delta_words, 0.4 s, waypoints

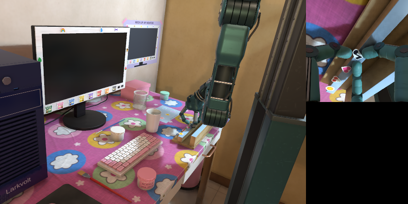R 253 514 1057, 0 100 0, 88 0 -47, 21, tips 0 -19 136, 16 9 136, -17 10 136. Base. Camera 548, 4 36 93, 99 -11 0

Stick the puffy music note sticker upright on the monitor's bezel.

R up 2 tipaway 0 open 1t500499500i501500501m500500500 B500500500
